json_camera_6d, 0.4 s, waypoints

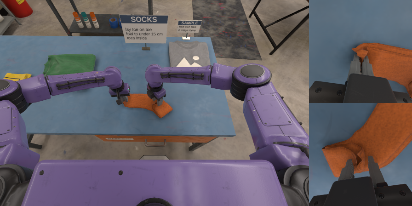R 16 -11 752, 8 53 84, -62 -64 46, 34. L -169 -22 776, 8 45 89, 100 -7 -5, 7. Base. Head 0 63. Camera 1537, 0 -45 -89
{"right": {"position": [0.016, -0.011, 0.752], "rotation": [-0.784, 0.554, -0.281, -0.617, -0.638, 0.461], "gripper": 0.034}, "left": {"position": [-0.169, -0.022, 0.776], "rotation": [-0.044, -0.892, 0.450, 0.996, -0.075, -0.050], "gripper": 0.007}, "base": [0.000, 0.000, 0.000], "head": [0.000, 1.100]}

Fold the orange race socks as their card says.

{"right": {"position": [0.017, -0.022, 0.729], "rotation": [-0.783, 0.554, -0.282, -0.622, -0.686, 0.377], "gripper": 0.042}, "left": {"position": [-0.169, -0.021, 0.778], "rotation": [-0.045, -0.891, 0.452, 0.996, -0.075, -0.049], "gripper": 0.004}, "base": [0.000, 0.000, 0.000], "head": [0.000, 1.099]}
